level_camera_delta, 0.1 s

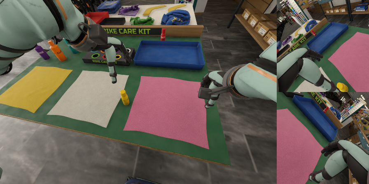R 185 284 193, 0 100 0, 21 0 98, 60, tips 13 3 105, 18 75 105, 4 76 105. L -66 206 248, 17 98 -14, -34 -7 -94, 81, tips 13 10 103, 18 -89 104, 3 -90 105. Base. Camera 358, -7 79 61, 100 9 0

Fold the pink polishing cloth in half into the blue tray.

R500500500500500500501t499500500i500500500m500500499 L511497499504497508500 B500500500
